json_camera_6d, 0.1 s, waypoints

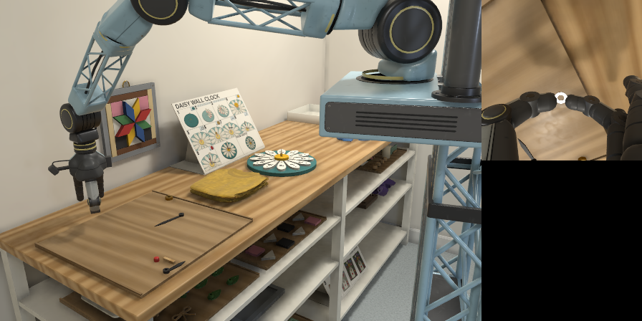R -431 138 1274, 1 94 35, -40 -32 86, 11, tips 0 -19 158, 30 102 173, 0 15 160, -30 100 173. Base. Camera 583, -3 -95 -32
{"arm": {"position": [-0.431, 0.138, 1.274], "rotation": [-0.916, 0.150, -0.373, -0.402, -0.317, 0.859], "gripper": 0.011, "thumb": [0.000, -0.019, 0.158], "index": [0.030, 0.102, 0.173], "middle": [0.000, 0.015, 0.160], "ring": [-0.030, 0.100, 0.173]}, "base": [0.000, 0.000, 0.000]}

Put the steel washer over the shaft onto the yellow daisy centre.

{"arm": {"position": [-0.388, 0.097, 1.291], "rotation": [-0.916, 0.154, -0.371, -0.401, -0.313, 0.861], "gripper": 0.000, "thumb": [0.000, -0.016, 0.157], "index": [0.030, 0.102, 0.173], "middle": [0.000, 0.010, 0.157], "ring": [-0.030, 0.100, 0.173]}, "base": [0.000, 0.000, 0.000]}
